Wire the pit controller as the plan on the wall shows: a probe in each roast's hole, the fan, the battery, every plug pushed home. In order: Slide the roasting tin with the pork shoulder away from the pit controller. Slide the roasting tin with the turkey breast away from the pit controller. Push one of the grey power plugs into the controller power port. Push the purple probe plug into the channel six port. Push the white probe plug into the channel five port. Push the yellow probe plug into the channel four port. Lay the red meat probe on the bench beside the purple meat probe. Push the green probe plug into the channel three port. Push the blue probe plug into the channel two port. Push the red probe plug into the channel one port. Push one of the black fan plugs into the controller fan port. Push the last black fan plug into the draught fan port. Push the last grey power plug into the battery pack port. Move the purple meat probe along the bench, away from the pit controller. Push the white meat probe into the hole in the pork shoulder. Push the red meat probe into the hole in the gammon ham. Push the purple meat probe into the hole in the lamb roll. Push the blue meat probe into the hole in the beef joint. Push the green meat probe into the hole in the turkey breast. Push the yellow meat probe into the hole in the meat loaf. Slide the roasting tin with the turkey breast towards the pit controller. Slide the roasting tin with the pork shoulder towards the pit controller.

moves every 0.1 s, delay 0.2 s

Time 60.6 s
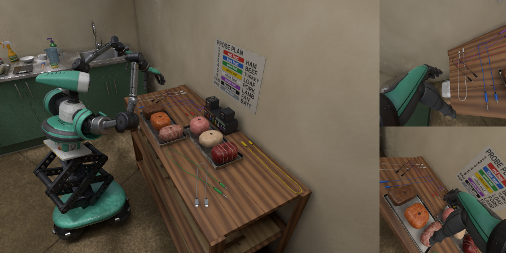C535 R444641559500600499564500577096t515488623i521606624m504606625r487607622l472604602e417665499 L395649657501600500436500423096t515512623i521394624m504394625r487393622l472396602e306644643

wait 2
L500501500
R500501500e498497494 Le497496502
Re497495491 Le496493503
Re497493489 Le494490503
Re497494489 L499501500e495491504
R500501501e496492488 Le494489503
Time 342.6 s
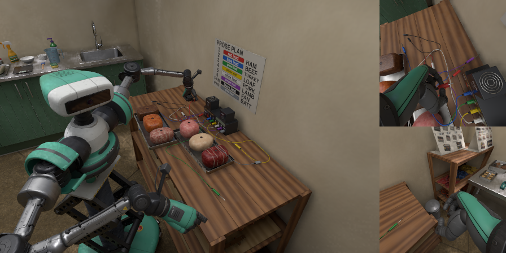C535 R500666368530581551584503446011t517528606i517566608m506544574r490540566l479539560e389644320 L507688597549585480549454426000t517463605i519443608m506456563r490458556l478458551e413624570

B479523500
B485517500
B491510500
hold
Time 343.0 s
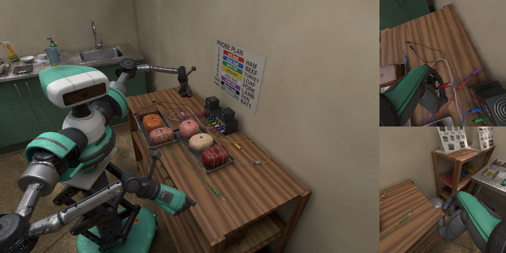C535 R494666380530581551584503446011t517528606i517566608m506544574r490540566l479539560e382644332 L500688608549585480549454426000t517463605i519443608m506456563r490458556l478458551e407624582

hold
hold
hold
hold
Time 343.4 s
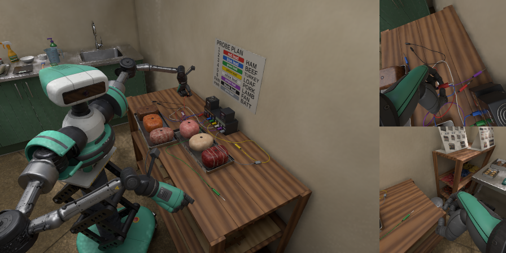C535 R493667380530581551584504446011t517528606i517566608m506544574r490540566l479539560e382644333 L500688609549585480549454426000t517463605i519443608m506456563r490458556l478458551e406624583

L506509492
L514518481
L522529470
L525534466
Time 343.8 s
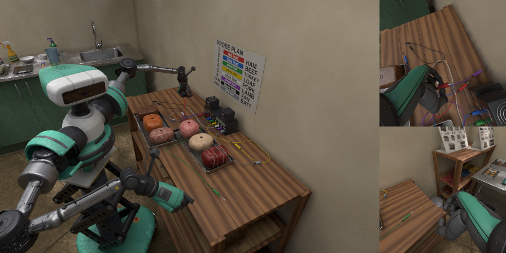C535 R493666381530581551584503446011t517528606i517566608m506544574r490540566l479539560e382644333 L502691606549585480549454426000t517463605i519443608m506456563r490458556l478458551e408627583

L526539465
L525540468
L522542476
L517542484
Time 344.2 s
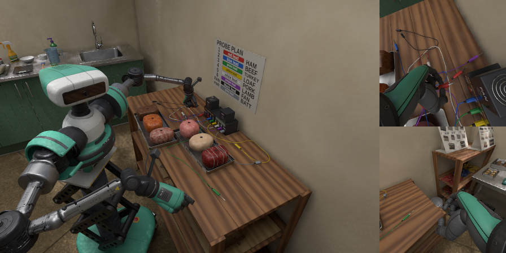C535 R493666381530581551584503446011t517528606i517566608m506544574r490540566l479539560e382644333 L513707592549585480549454426000t517463605i519443608m506456563r490458556l478458551e417645583

L511536491
L507527496
L503514500
hold
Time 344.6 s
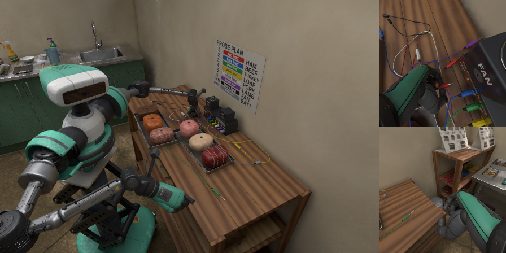C535 R493666381530581551584503446011t517528606i517566608m506544574r490540566l479539560e382644333 L518721588549585480549454426000t517463605i519443608m506456563r490458556l478458551e422660580

hold
hold
L504500502
L509500504
L512500505
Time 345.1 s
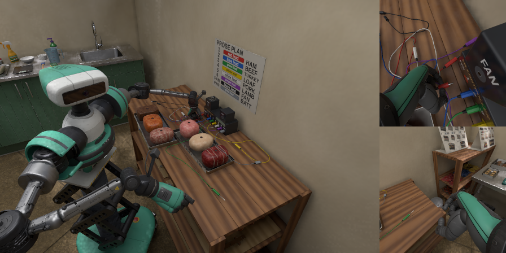C535 R493666381530581551584503446011t517528606i517566608m506544574r490540566l479539560e382644333 L518723588549585480549454426000t517463605i519443608m506456563r490458556l478458551e423661579

L512500506
L510500505
L508500504
L506500503
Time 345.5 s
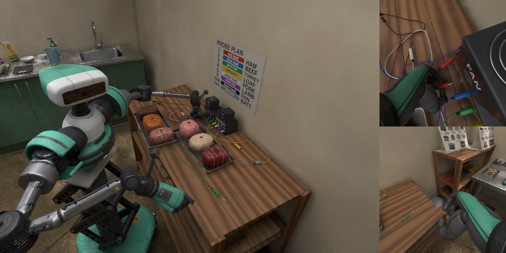C535 R493666381530581551584503446011t517528606i517566608m506544574r490540566l479539560e382644333 L523723590549585480549454426000t517463605i519443608m506456563r490458556l478458551e427665576

L505500503
L506500502
L507499503
L507498504
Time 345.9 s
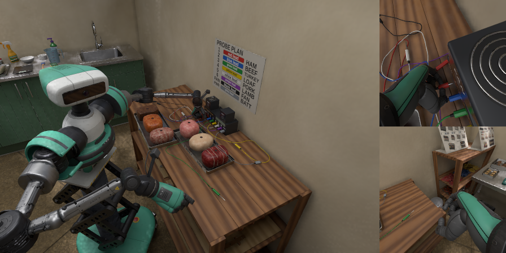C535 R493666381530581551584503446011t517528606i517566608m506544574r490540566l479539560e382644333 L525723591549585480549454426000t517463605i519443608m506456563r490458556l478458551e430667574

L507497503
L507497503
L507497502
L507497501
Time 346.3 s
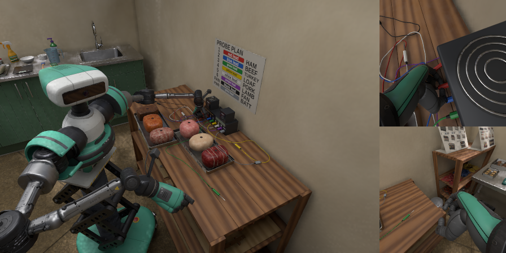C535 R493666381530581551584503446011t517528606i517566608m506544574r490540566l479539560e382644333 L527722593549585480549455426000t516463605i519442608m506456563r490458556l478458551e433668572

L508496501
L508496500
L509498500
L509499500
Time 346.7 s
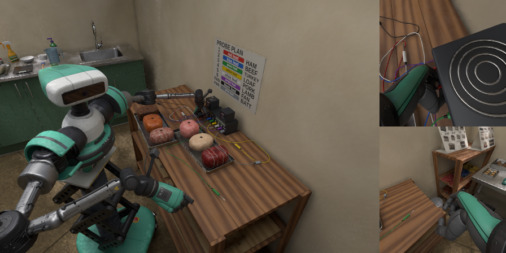C535 R493666381530581551584503446011t517528606i517566608m506544574r490540566l479539560e382644333 L528722593548585480550455426000t516462604i518442609m506456563r490458556l478458551e434668571

L507500500
L505500502
L505499503
L505498503
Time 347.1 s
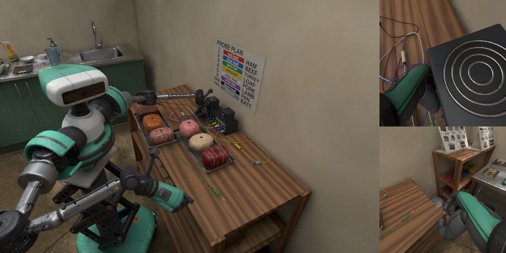C535 R493666381530581551584503446011t517528606i517566608m506544574r490540566l479539560e382644333 L529722593549585480550455426000t516462604i518442609m506456563r490458556l478458551e435668570

L506497502
L506498501
L506499500
L503499500
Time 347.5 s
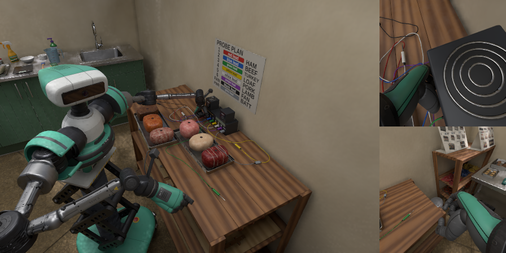C535 R493666381530581551584503446011t517528606i517566608m506544574r490540566l479539560e382644333 L529722593549585480550455426000t515462604i518441609m506456563r490458556l478458551e435668570

L501500500
L501500500
hold
hold
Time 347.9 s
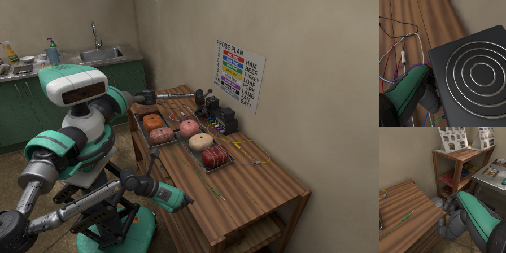C535 R493666381530581551584503446011t517528606i517566608m506544574r490540566l479539560e382644333 L529722593549585480549455426000t516462604i518442609m506456563r490458556l478458551e434668571

L500500499
L499500499
L498500499
hold
L499499499
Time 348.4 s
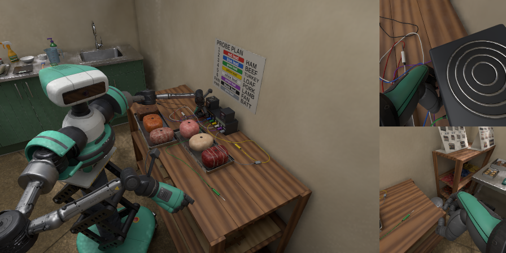C535 R493666381530581551584503446011t517528606i517566608m506544574r490540566l479539560e382644333 L529722593549585480549454426000t517462605i519442609m506456563r490458556l478458551e433668572

hold
hold
L502499501
L505500503
L507499504
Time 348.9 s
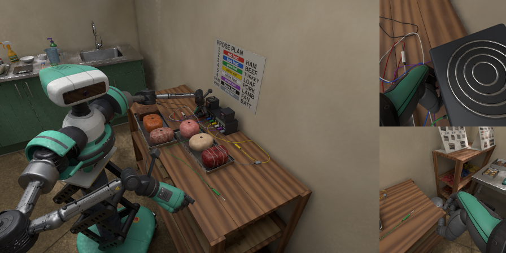C535 R493666381530581551584503446011t517528606i517566608m506544574r490540566l479539560e382644333 L529722593549585480549454426000t517462605i519442609m506456563r490458556l478458551e434668571

L508500504
hold
hold
L503500502
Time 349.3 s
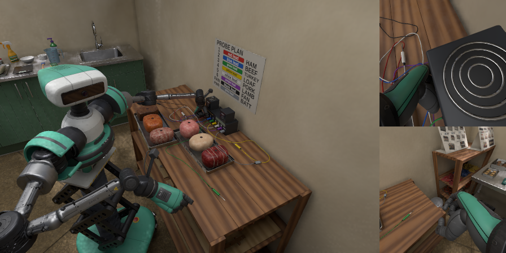C535 R493666380530580551584503446011t517528606i517566608m506544574r490540566l479539560e382644333 L529722594549585480549455426000t515462604i518442609m506456563r490458556l478458551e435669570

L501500500
L501500500
hold
hold
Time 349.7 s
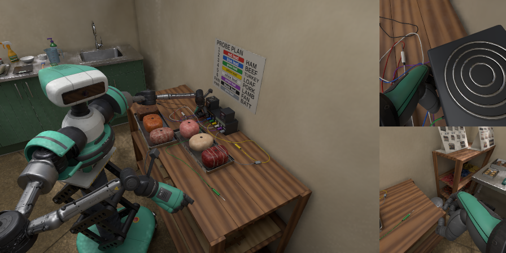C535 R493666381530581551584503446011t517528606i517566608m506544574r490540566l479539560e382644333 L529722593549585480549455426000t516462604i518442609m506456563r490458556l478458551e434668571

L501500500t504483490i504520487r500499500
R501502500 L500499500t501494497i501508496r500499500
R501512501499499501500 L499493502t500501500i500501500r500501500
R500524501498499501500 L496486503t500501500i500499500r500501500
R500537500496499501500 L494473502t500501500i500499499
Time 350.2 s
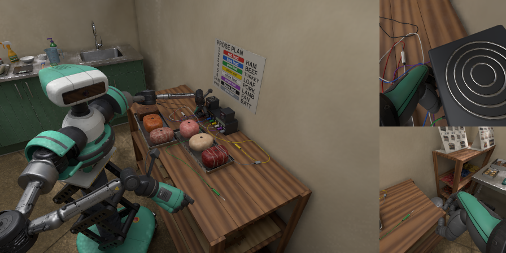C535 R493667381530581551584503446011t517528606i517566608m506544574r490540566l479539560e382645333 L529722593549585480549454426000t516463605i518441609m506456563r490457556l478458551e434668571

R499544499496498501500 L492463497t500502500i500499499
R499540500496498501500 L493463484500504499500t500507502i499494499m500501503r500501502l500501502
R500530500497499501500 L495470471501509498500t501507501m500501507r500501503l500501503
R500516501 L496479465502514496500t501506501m500502507r500501507l501503504e484483513
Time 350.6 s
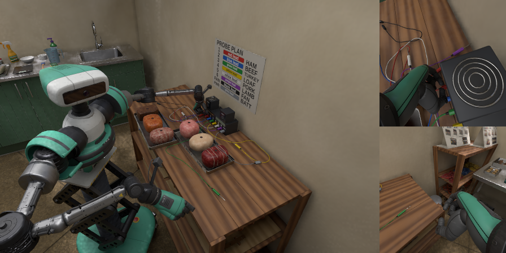C535 R493682381527584548585503448011t517528606i517566608m506544574r490540566l479539560e382648333 L527711593549585480549454426002t516465605i518439609m506456563r490458556l478458551e430663575

L496484464503517495500m500500506r500501506l501501505
L495486464503519495500m500499505
L496486463503520495500t501500500r500500502l500500503
L496486464502520494500t501500500r500500502
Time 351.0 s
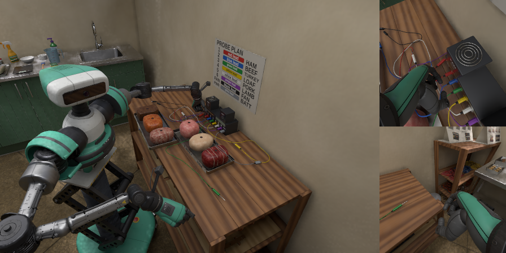C535 R493688381526585546586502448011t517528606i517566608m506544574r490540566l479539560e382649333 L525702579550583474530455416011t517471606i517434608m506457571r490460563l479461556e424657580

L497486464502520494500m500500501r500500502l500500502
L497486464502519495500
L497486464503519495500
L497486464503519494500
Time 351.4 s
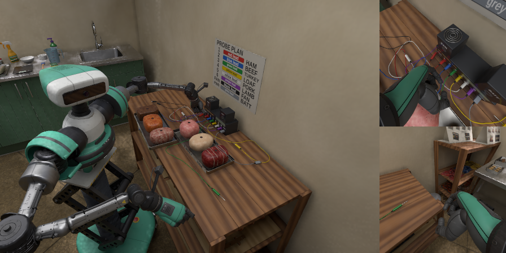C535 R493688381526585546586502448011t517528606i517566608m506544574r490540566l479539560e382649333 L524697563547580463502457410011t517471606i517434608m506456574r490460565l478461559e420649582

L497485464503519494500
L497485464503519494500
L497485464503519494500
L497486464502519495500
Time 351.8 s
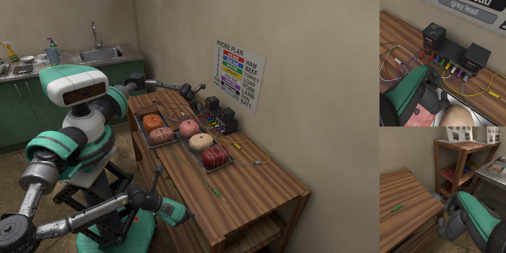C535 R493688381526585546586502448011t517528606i517566608m506544574r490540566l479539560e382649333 L522691548542579455475463411011t517471606i517434608m506456574r490460566l478460559e418645583

L498486464502519495500
L498486464503519494500
L497485464503519494500
L497485463503519494500
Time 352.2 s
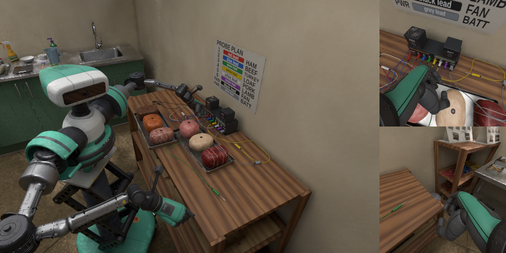C535 R493688381526585546586502448011t517528606i517566608m506544574r490540566l479539560e382649333 L521685533535578448450469419011t517471606i517434608m506456574r490460566l478460559e419647583

L498485463503519495500
L498485463503520494500
L498486464502519494500
L497486463502519494500
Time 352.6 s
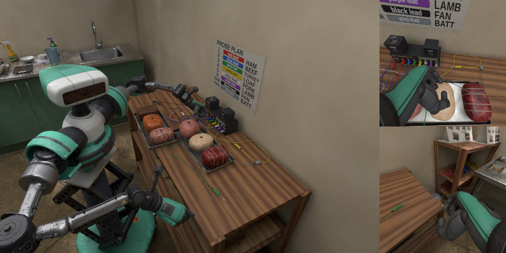C535 R493688381526585546586502448011t517528606i517566608m506544574r490540566l479539560e382649333 L519679518527578443428477435011t517471606i517434608m506456574r490460566l478460559e423654581

L497486463503519495500
L498485463503519494500
L498485463503519494500
L497485463502519494500
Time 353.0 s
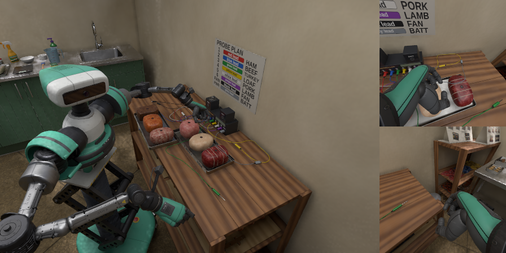C535 R493688381526585546586502448011t517528606i517566608m506544574r490540566l479539560e382649333 L518674503517579441412486456011t517471606i517434608m506456574r490460566l478460559e430662576

L497486464502518495500
L498489470502515496500
L499491478502511497500
L499495488501506498500
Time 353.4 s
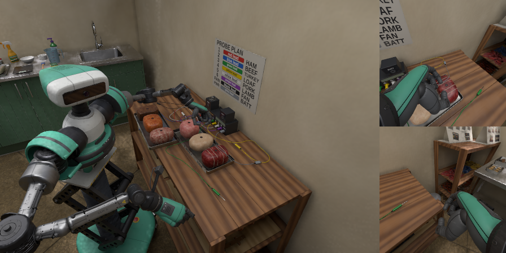C535 R493688381526585546586502448011t517528606i517566608m506544574r490540566l479539560e382649333 L516668488507580441402494480011t517471606i517434608m506456574r490460566l478460559e438667569

hold
hold
hold
hold
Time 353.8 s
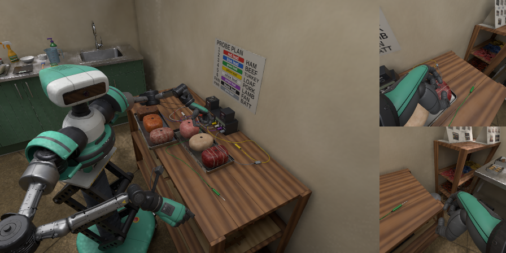C535 R493688381526585546586502448011t517528606i517566608m506544574r490540566l479539560e382649333 L516666484505581441401496487011t517471606i517434608m506456574r490460566l478460559e440667567

B500501501
B497505508
B491514522
B485524539
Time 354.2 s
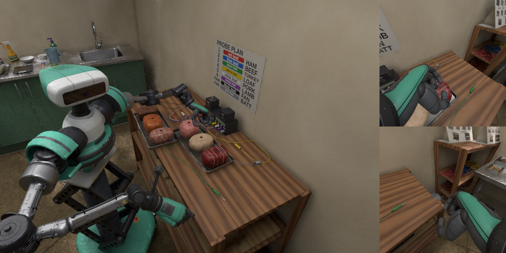C535 R494688382526585547586502449011t517528606i517566608m506544574r490540566l479539560e383649334 L516667485505581441401496486011t517471606i517434608m506456574r490460566l478460559e439667568

B480532552
B477536560
B475538562
B476537560
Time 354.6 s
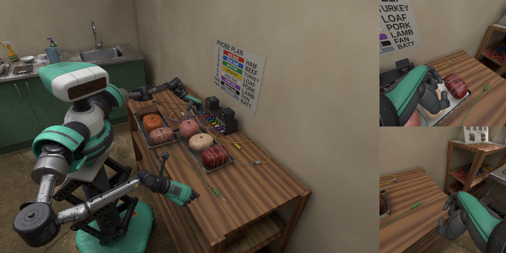C535 R498688412519585550592502461011t517528606i517566608m506544574r490540566l479539560e395649349 L507667518513581442404496473011t517471606i517434608m506456574r490460566l478460559e419667589

B479532552
B485524540
B491515525
B496508513
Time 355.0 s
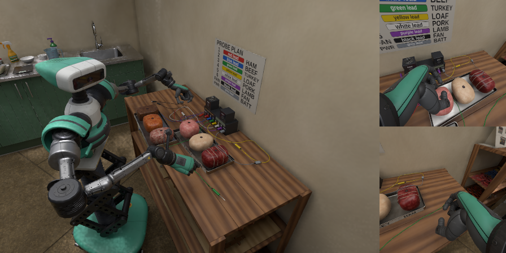C535 R498688446512585551597502475011t517528606i517566608m506544574r490540566l479539560e405649368 L490666551522580445409496459011t517471606i517434608m506456574r490460566l478460559e394667608

L503500495 B497511516
B495521530
B491532547
B488540558
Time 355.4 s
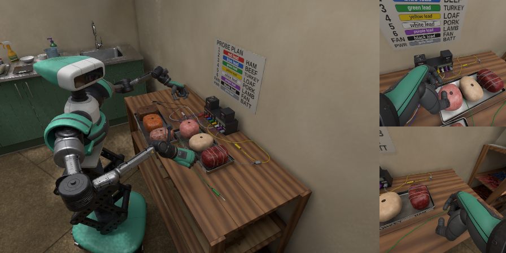C535 R499689456508584553598503480011t517528606i517566608m506544574r490540566l479539560e410649376 L486666561524581447411497454011t518471606i517434608m506456574r490460566l478460559e385667616

B487544564
B487544564
B489539558
B491531547
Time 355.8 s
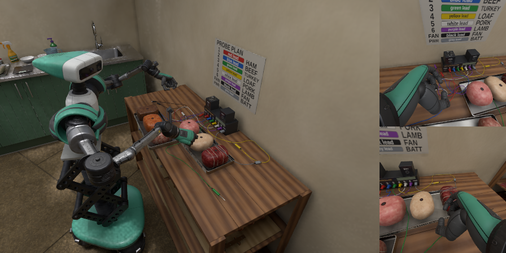C535 R494688500500585553600502498011t517528606i517566608m506544574r490540566l479539560e422649402 L463667601534580451420496439011t518471606i517434608m506456574r490460566l478460559e356667634

B494521531
B497511516
B500510514
B502518527
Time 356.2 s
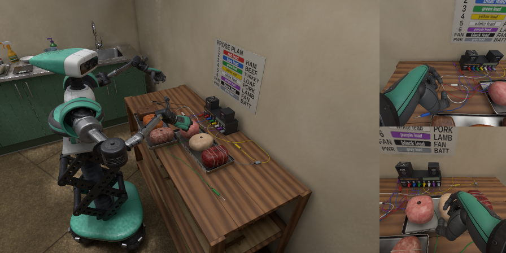C535 R489688522495585552600502507011t517528606i517566608m506544574r490540566l479539560e426649418 L448666619538580454427496432011t518471606i517434608m506456574r490460566l478460559e339667643

B502531545
B501541558
B501546565
B501547566
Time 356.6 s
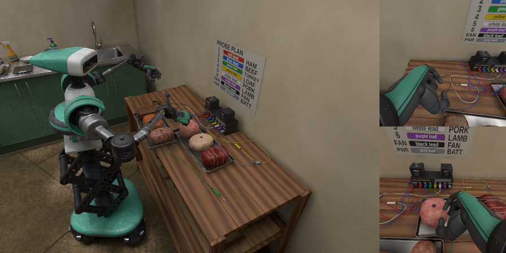C535 R485689547488584552598502518011t517528606i517566608m506544574r490540566l479539560e433649438 L434666639542581460435496424011t518471606i517434608m506456574r490460566l478460559e321667651

B501542561
B501534550
B501522533
B501511517
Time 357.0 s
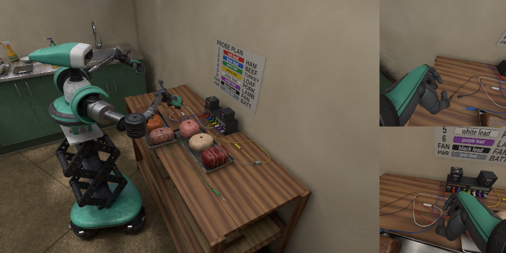C535 R470688587480585549594502535011t517528606i517566608m506544574r490540566l479539560e439649470 L404667669549580467448496414011t518471606i517434608m506456574r490460566l478460559e292667661

B503509515
B507517527
B511528544
B514537558
